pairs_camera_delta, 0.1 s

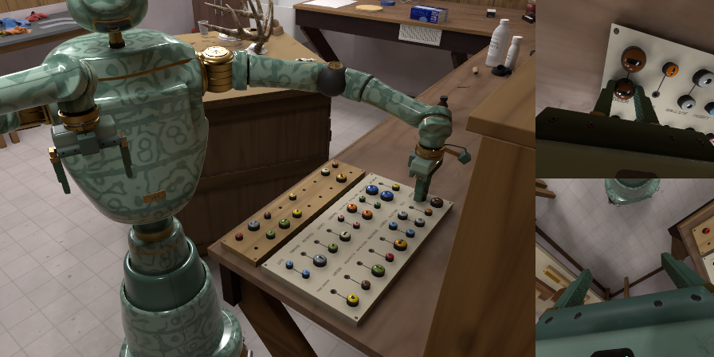R -342 0 872, 3 84 54, 89 -26 36, 110. L 418 42 1177, 2 85 53, -62 42 -66, 31. Base. Camera 699, -3 -84 -54

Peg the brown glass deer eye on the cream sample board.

R: position x=+0 y=+0 z=+0 | L: position x=+0 y=+1 z=+1 grip=+15 | base forward=+0 left=+0 turn_left=+0.0
